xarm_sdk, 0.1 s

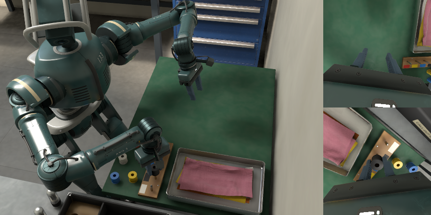R 460 -68 71, 1 0 -100, -33 -94 0, 31. L 402 269 153, 26 4 -96, 18 -98 1, 54. Base. Camera 967 -572 1076, -47 53 -70, 78 62 -6
right.set_servo_cartesian([460.0, -68.1, 71.2, -180.0, -0.3, -19.5])
right.set_gripper_position(237)
left.set_servo_cartesian([402.0, 268.5, 153.4, 179.6, -15.3, 10.2])
left.set_gripper_position(417)
base.move(0.0, 0.0, 0.0)

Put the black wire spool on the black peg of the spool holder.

right.set_servo_cartesian([460.0, -68.1, 67.2, -180.0, -0.3, -19.5])
right.set_gripper_position(211)
base.move(-0.1, 0.2, 0.0)
